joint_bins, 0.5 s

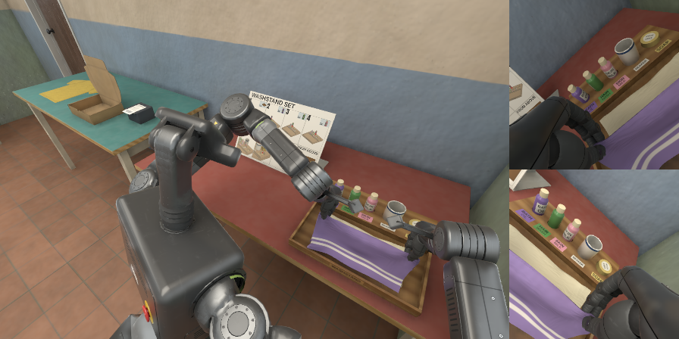R joints 109 73 -78 107 90 -72 13, 516 -324 143, -1 0 -100, 92 39 -1, 0, tips 15 38 125, 24 53 125, 8 54 126, -10 43 56, -22 42 51. L joints 129 -2 -95 98 82 -94 110, 447 -103 142, -1 0 -100, -98 -21 0, 0, tips 16 -41 124, 23 -56 124, 7 -54 127, -10 -43 56, -22 -42 51. Torso joints 160. Base. Camera 5 -358 707, 46 62 -64, 80 -61 -2

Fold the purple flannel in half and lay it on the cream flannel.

111 95 104 90 110 165 124 0 128 128 128 128 128 128 128 128 128 128 128 128 128 128 128 96 138 107 109 92 151 110 0 128 128 128 128 128 128 128 128 128 128 128 128 128 128 128 127 128 128 128
